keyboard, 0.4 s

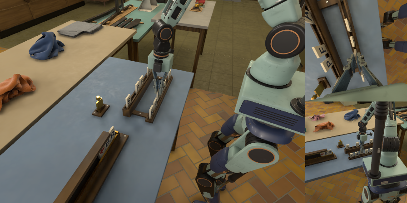R 41 526 679, -1 100 1, 95 1 -32, 7. Base. Camera 612, 2 66 75, 100 -2 0

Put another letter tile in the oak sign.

> a16 r49 s21 x7
